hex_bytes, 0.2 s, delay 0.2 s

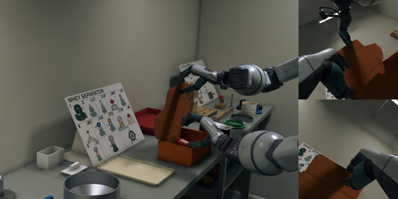R 163 351 1725, -63 69 34, -61 -72 33, 7, tips 22 44 154, 30 73 155, 6 70 155. L 191 510 1563, -68 47 56, 24 86 -44, 66, tips 21 -17 153, 30 -103 154, 5 -104 154. Base. Camera 645, 1 23 97, 100 -5 0

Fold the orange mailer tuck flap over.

7FF7457D16498027F9FFF8018317EF8007E37F67FF7E67F08008008008008008005448008117F9800800800800800800800800800
